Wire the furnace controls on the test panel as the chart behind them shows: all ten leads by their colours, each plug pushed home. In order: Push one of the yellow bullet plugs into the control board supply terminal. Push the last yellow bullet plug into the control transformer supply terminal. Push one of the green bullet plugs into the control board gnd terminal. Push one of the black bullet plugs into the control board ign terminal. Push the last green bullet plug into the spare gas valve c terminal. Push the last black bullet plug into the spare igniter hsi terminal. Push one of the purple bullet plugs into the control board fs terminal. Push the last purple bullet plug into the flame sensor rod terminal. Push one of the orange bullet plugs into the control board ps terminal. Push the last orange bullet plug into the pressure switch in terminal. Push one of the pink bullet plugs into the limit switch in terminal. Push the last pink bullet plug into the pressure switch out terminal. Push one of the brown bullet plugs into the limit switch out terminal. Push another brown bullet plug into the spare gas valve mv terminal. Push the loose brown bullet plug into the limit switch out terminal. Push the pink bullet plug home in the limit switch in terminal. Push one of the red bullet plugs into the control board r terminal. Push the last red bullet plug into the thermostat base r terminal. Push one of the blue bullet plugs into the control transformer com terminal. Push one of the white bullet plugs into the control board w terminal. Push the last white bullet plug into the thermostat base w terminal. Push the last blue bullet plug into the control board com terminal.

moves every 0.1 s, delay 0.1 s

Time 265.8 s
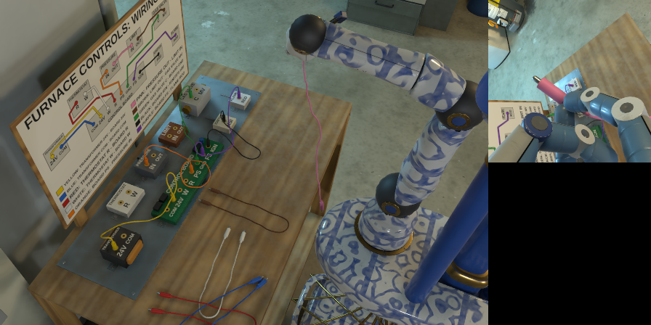C550 R538680493508565576511575435012t500528602i506499642m494498642e607658419

R484549506497466476500
R481547506498465476500
R478545507499465476500
R475543508500464477500
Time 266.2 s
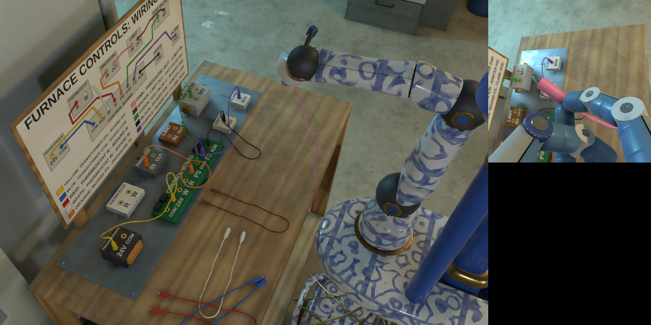C550 R530702496495567574564559451012t500528601i506499642m493498642e609658420

R473541510502464477500
R471538510504464478500
R468536511505464479500
R465534512506464479500
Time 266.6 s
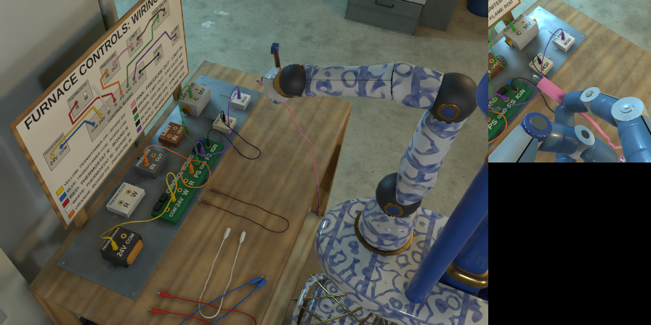C550 R518720499482569570595530495012t500528601i506499642m493498642e602657424

R462532512508463480500
R461528513510463481500
R460525513511463481500
R457522514513464481500
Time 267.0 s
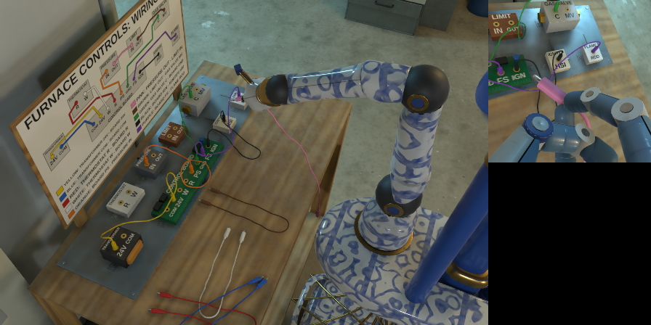C550 R502734504468569564589498546012t500528601i506499642m494498642e589658431

R456520515514464482500
R456519516515464483500
R456519516517464484500
R455520515518464485500
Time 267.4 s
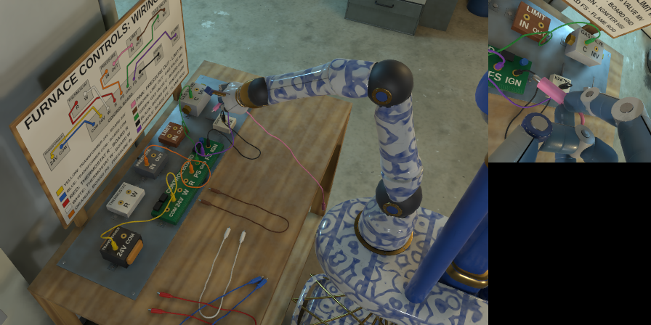C550 R483743510455568558549465580012t500528601i506499642m494498642e575662439

R455521515519465485500
R457522516521465486500
R459523515522466487500
R466521512519472490500
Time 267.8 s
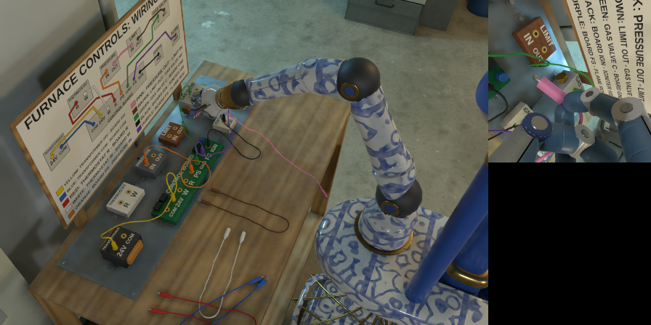C550 R464753516443565550496437578012t500528602i506499642m494498642e562671451

R473517511515479492500
R476515509513482493500t500500499e477519505
R476519510513483494500e485522521
R470526511514483495500t500500501e489531536
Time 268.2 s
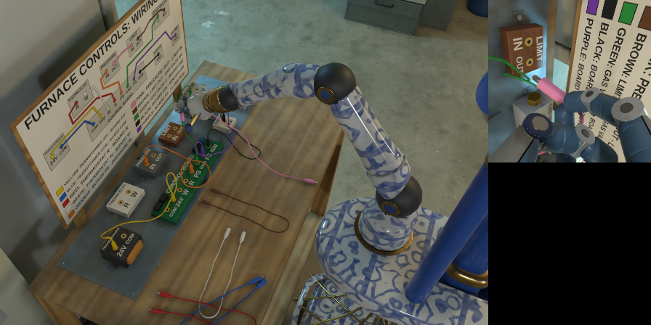C550 R452762520436563544463425554012t500528601i506499642m493498642e551679457

R468532514513484496500e487539540
R473532512508490498500e488537531
R482528507504496499500e492531524
R490521506502499500500e496523518
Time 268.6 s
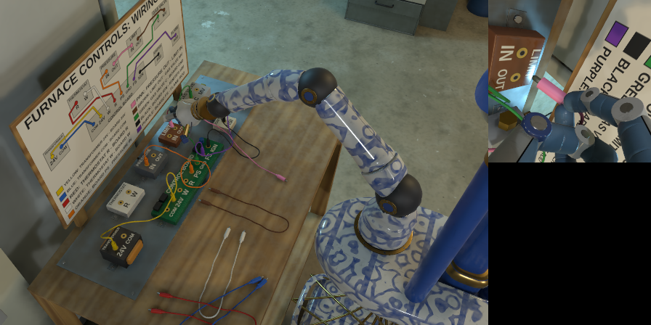C550 R440775523432561540448421533012t500528602i506499642m493498642e545693469

R494514504e498515511
R497506502e499507505
Re500502502
hold
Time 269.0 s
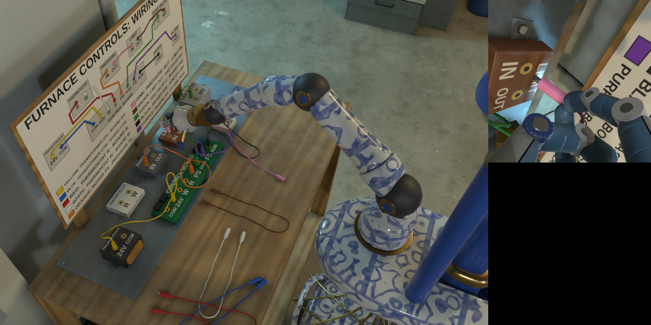C550 R438782525432561540448420531012t500528602i506499642m493498642e544700473

hold
hold
hold
R499504502501500500500
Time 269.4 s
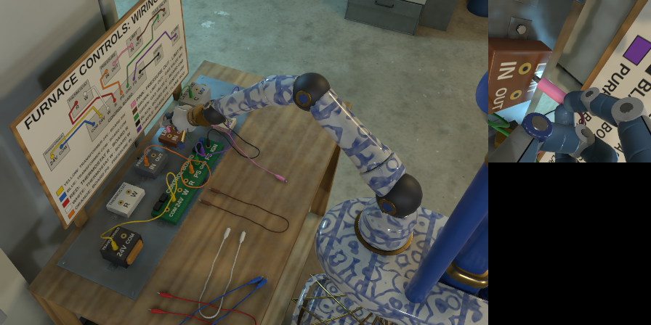C550 R437782525431560540448420531012t500528602i506499642m493498642e544700474

R497507503502499499500
R496508504502500499500
R497507503502500499500
R499506502
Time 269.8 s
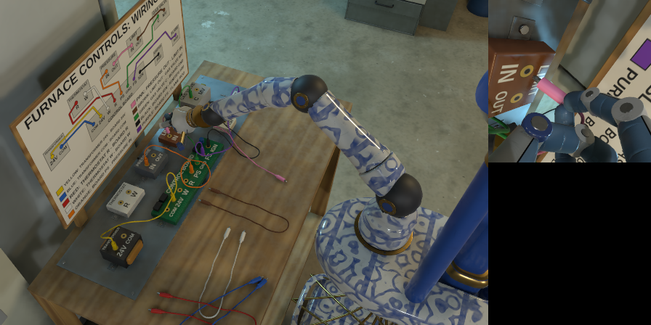C550 R436784526432560541447420529012t500528602i506499642m493498642e542702474

R500505502
R500505501
R500505500
R500505500
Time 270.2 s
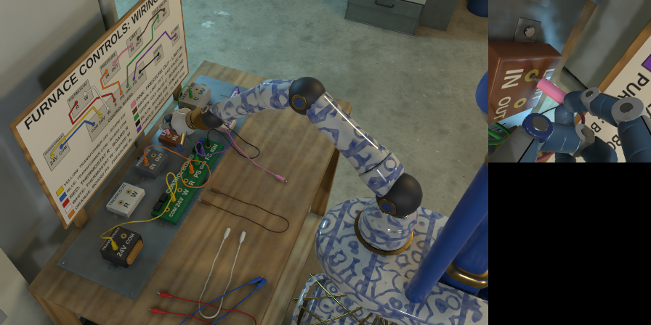C550 R436787527432560542447420528012t500528602i506499642m493498642e542705475

R501505500
R503504498
R506503497
R508503496
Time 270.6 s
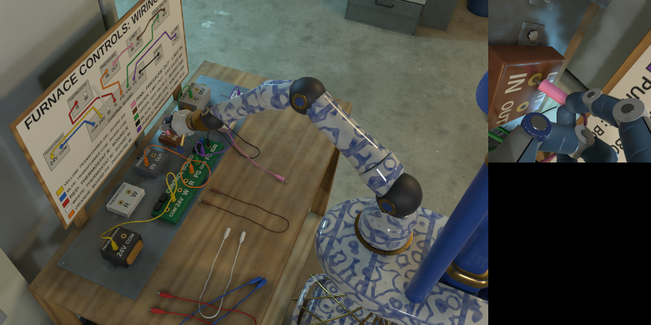C550 R436788527432560542447420528012t500528602i506502642m493501642e542705477

R508504495
R507508496
R506513497
R505514496
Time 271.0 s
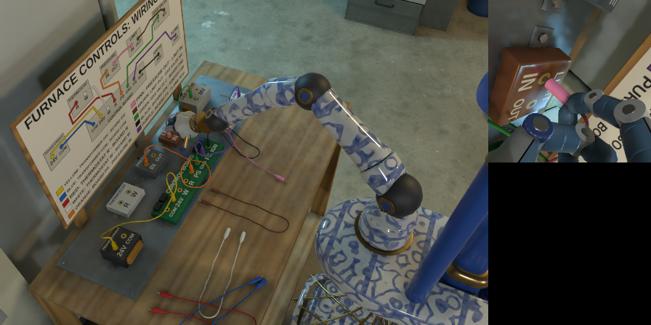C550 R439788525432559543447420528013t500528602i506503643m493503643e546705479

R504512495t500500499
R501509498i487491491
R499506500t500500501m514491490
R498502501t500500501
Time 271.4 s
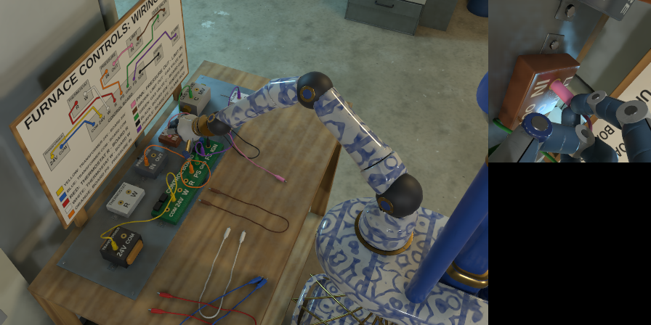C550 R441791524432559543448419528015t500528601i506506643m493506644e547706481

R498499501
R498496501
R499494501
R499495500
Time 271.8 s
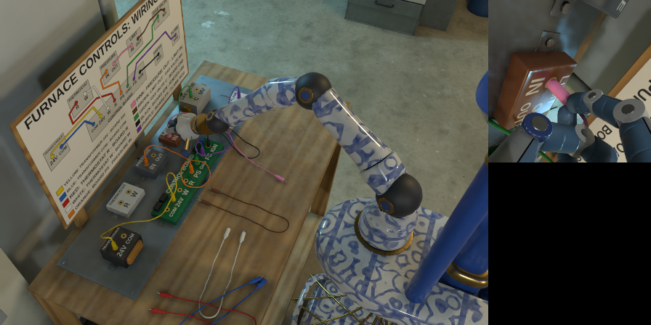C550 R440790525432560542447420528012t500528602i506502643m492501643e546705480

hold
hold
Rt500500499i507504502m493504502
Ri512507502m488507502
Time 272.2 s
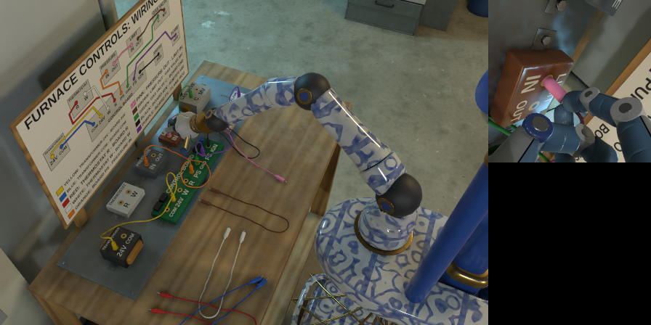C550 R439789525432560542447420528013t500529602i506499642m492498642e545704478

Rt500500501i511507501m489507501
Rt500500501i511507503m490507503
Ri502504503m499504503
Ri498502503m503503503
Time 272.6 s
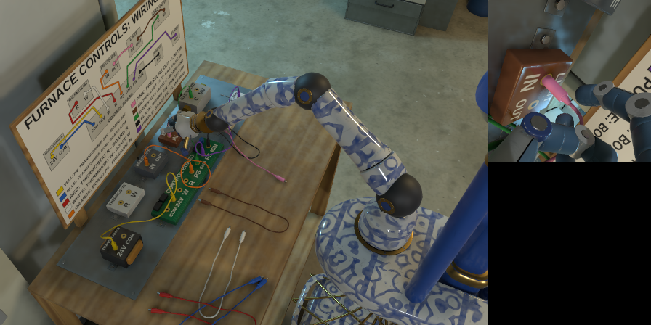C550 R439788525432560542447420528029t500529603i518506644m481505644e545704478

hold
Rt500500499i496500500m504500500
Rt500500498i498500500
Rm502500500
Rt500499500
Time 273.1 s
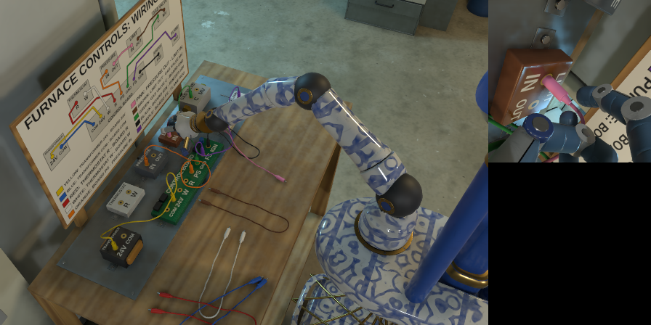C550 R439788525432560542447420528025t500529601i514508646m486507646e545704478

Rt500500501
R501499499
R506495496t500500501
R513489493
R523482488498500498500
R528480485497500496500
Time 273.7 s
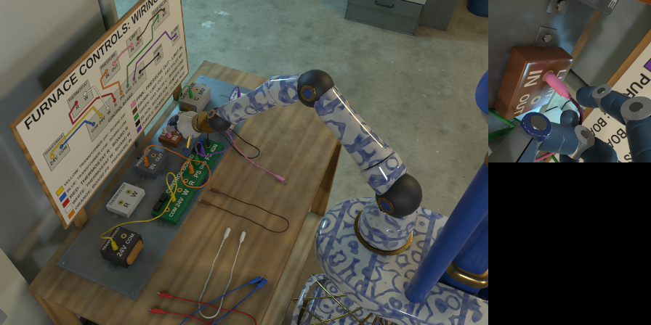C550 R442786523432560542447420528024t500528602i514508646m487508647e548701479

R523488488496500493500
R512495494496500493500
R505499496495500493500
R506494498496501494500
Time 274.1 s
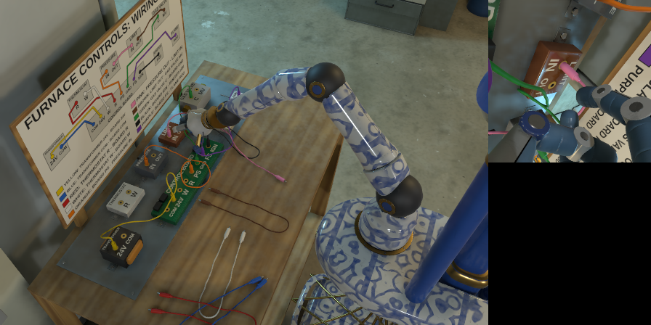C550 R451781519437567539441426531024t500528602i514508646m487508647e550689469

R503485497497501495500
R507489497497501494500
R507494497496501493500
R507496497496501493500
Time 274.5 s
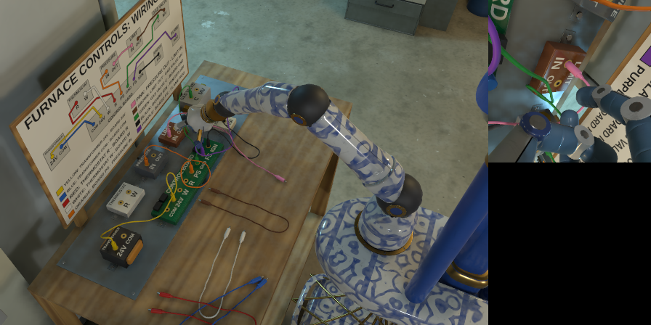C550 R453778517443574535435433536024t500528602i514508646m487508647e538688448

R512494494492500487500
R521490490486500479500
R535490485484502474500
R548494481483503473500
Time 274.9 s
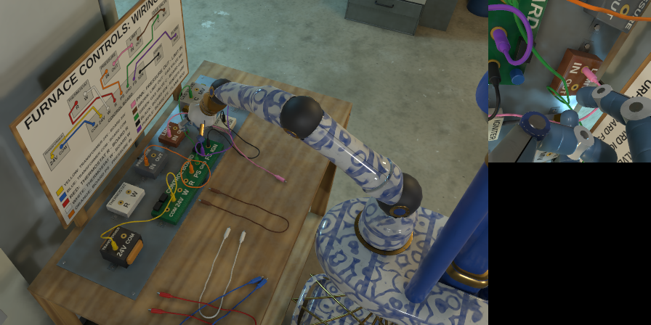C550 R459775514458587524424452543024t500528602i514508646m487508647e534690441

R555498478483502474500
R557502476483502474500e498503503
R558508475483502474500e495507503
R557513475483502474500e493511505
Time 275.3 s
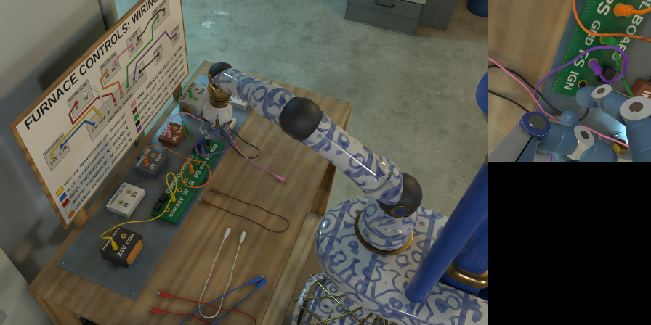C550 R483775505494600503415493552024t500528602i514508646m487508647e534690440

R551518478483502474500
R542522481483501473500
R531522485483501474500
R523521489484501477500
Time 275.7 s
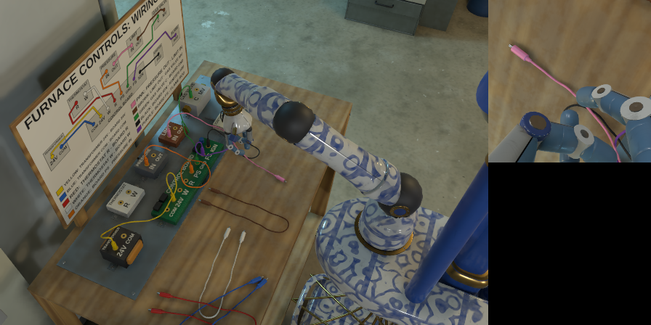C550 R505781495531593480422536551024t500528602i514508646m487508647e530697444

R519520491486500481500
R517521492489500485500
R514519493493500490500
R511515495
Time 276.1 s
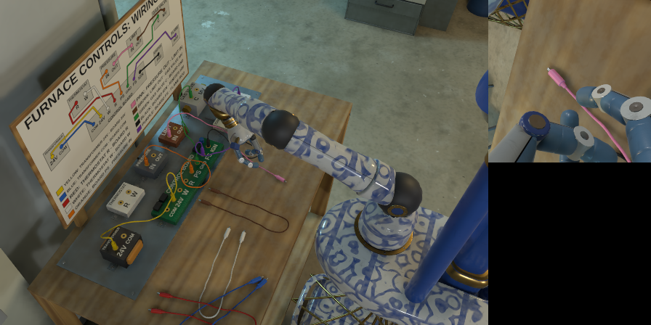C550 R515789490555575464438566542024t500528602i514508646m487508647e525712452

R507509496
hold
hold
hold
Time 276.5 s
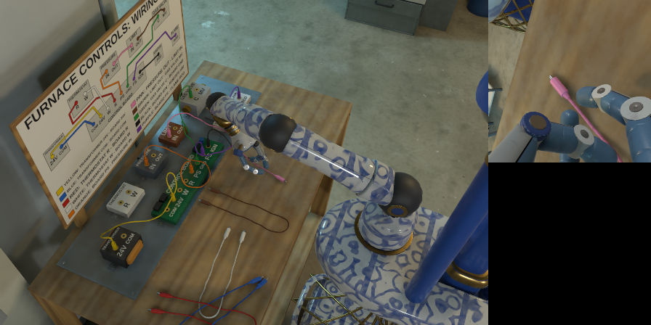C550 R518794488558572462440569540024t500528602i514508646m487508647e524714452

R507503501500501500500
R515508501500502500500e499500498
R520514501500503500500
R519518500500503500500
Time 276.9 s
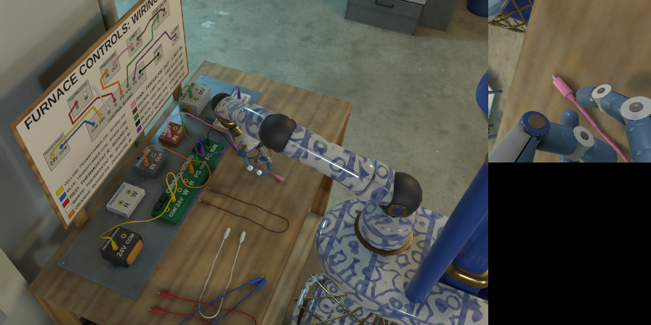C550 R522796489557572460441569541024t500528602i514508646m487508647e524714452

R513517500
R507513500
R503507500
hold
